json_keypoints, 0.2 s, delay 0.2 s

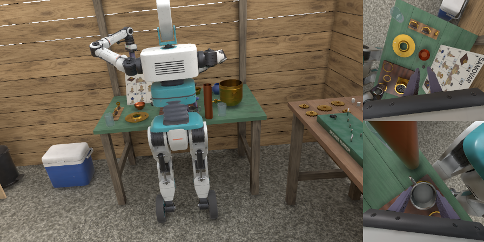R 209 -112 785, -19 -18 -96, -70 71 0, 71. L 461 299 1096, 0 0 -100, 87 49 0, 24. Base. Camera -1606 -91 1619, 89 3 -45, -1 -100 -10
{"right": {"points": [231.8, -89.4, 901.1, 241.3, -143.9, 785.4, 177.4, -79.2, 785.3]}, "left": {"points": [460.9, 299.6, 1215.7, 480.2, 310.2, 1095.7, 442.0, 288.5, 1095.7]}, "base": [0.0, 0.0, 0.000]}

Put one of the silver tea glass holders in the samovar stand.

{"right": {"points": [231.3, -89.6, 894.1, 238.7, -142.0, 778.4, 179.0, -81.6, 778.4]}, "base": [-0.1, 0.0, 0.000]}
